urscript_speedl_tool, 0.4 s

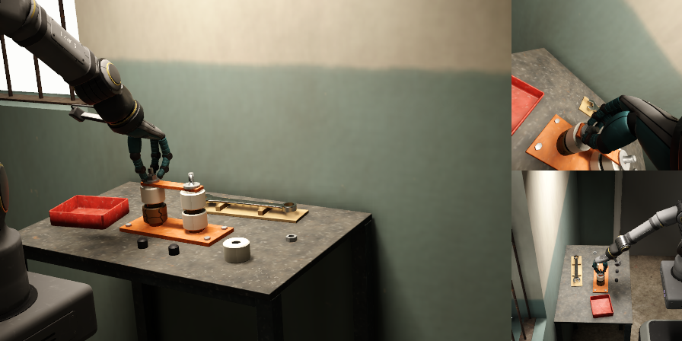R -217 413 1421, 0 100 0, 65 0 76, 14, tips 15 26 104, 21 51 105, 5 55 106. Base. Camera 1319, -2 28 96, 100 6 0

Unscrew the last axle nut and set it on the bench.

speedl(in_tool([-0.003, 0.000, 0.000, 0.02, -0.01, -1.06]), a=5)
rq_move(255)
set_thumb([0.000, 0.000, 0.000])
set_index([0.000, 0.000, 0.000])
set_middle([0.000, 0.000, 0.000])
set_base([0.000, 0.000, 0.000])
